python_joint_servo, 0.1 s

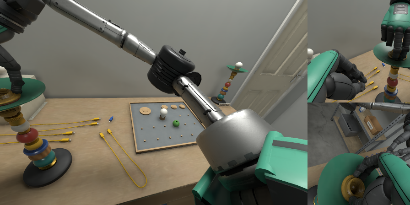R joints 115 18 -76 70 122 -84 -45, 524 45 312, 1 2 -100, -20 98 1, 38, tips 12 20 124, 24 72 125, 6 72 124, -10 41 59, -22 41 53. L joints 76 47 -25 81 109 -87 -4, 563 208 317, -23 -57 -79, -73 63 -25, 0, tips 14 -43 124, 22 -52 126, 4 -52 125, -12 -51 122, -28 -53 109. Torso joints 163. Base. Head -41 24. Camera 172 -61 472, 58 -60 -55, -64 -76 15
right.servo_j([2.014, 0.321, -1.325, 1.218, 2.126, -1.458, -0.784])
right.gripper.move(0.038)
right.move_thumb(0.012, 0.020, 0.124)
right.move_index(0.024, 0.072, 0.125)
right.move_middle(0.006, 0.072, 0.124)
right.move_ring(-0.010, 0.041, 0.059)
right.move_little(-0.022, 0.041, 0.053)
left.servo_j([1.324, 0.821, -0.433, 1.413, 1.898, -1.520, -0.069])
left.gripper.move(0.000)
left.move_thumb(0.014, -0.043, 0.124)
left.move_index(0.022, -0.052, 0.126)
left.move_middle(0.004, -0.052, 0.125)
left.move_ring(-0.012, -0.051, 0.122)
left.move_little(-0.028, -0.053, 0.109)
torso.move(0.163)
base.move(0.000, 0.000, 0.000)
head.move(-0.714, 0.418)

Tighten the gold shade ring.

right.servo_j([2.030, 0.405, -1.383, 1.370, 2.050, -1.303, -0.517])
right.gripper.move(0.023)
right.move_thumb(0.015, 0.026, 0.124)
right.move_index(0.024, 0.071, 0.125)
right.move_middle(0.006, 0.072, 0.125)
right.move_ring(-0.011, 0.042, 0.058)
right.move_little(-0.021, 0.040, 0.054)
left.servo_j([1.327, 0.817, -0.436, 1.403, 1.895, -1.521, -0.075])
left.move_thumb(0.015, -0.046, 0.123)
left.move_index(0.022, -0.049, 0.125)
left.move_ring(-0.012, -0.052, 0.122)
